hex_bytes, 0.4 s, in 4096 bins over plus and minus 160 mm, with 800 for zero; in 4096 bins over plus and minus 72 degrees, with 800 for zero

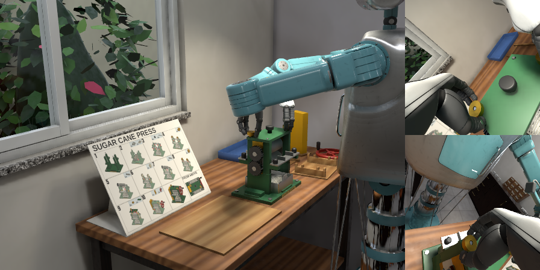R 305 415 1651, 0 100 1, 0 1 -100, 33, tips 15 23 123, 22 71 125, 4 71 125. L 163 414 1568, 0 100 0, 60 -1 -80, 35, tips 15 -22 124, 21 -72 125, 5 -72 125. Base. Camera 647, -1 26 97, 100 2 0

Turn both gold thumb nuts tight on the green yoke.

8048027FA7F57FD438BEF8058298047EA7AE8008007CC7FF80A7FA80080781443DBC28027CF8007F98538018028587FF800800800
